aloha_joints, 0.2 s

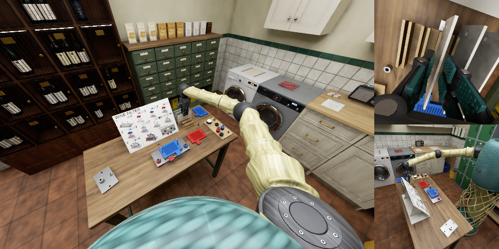R joints 74 38 100 64 79 84 -76, 934 -344 109, 0 0 -100, 98 19 0, 18. Torso joints 825. Base. Camera 126 -32 817, 66 -27 -70, -38 -92 0
[1.287, 0.661, 1.743, 1.109, 1.371, 1.469, -1.323, 0.16, 0.825, 0.000, 0.000, 0.000]

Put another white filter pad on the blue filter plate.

[1.285, 0.661, 1.742, 1.110, 1.370, 1.465, -1.322, 0.16, 0.825, 0.000, 0.000, 0.000]
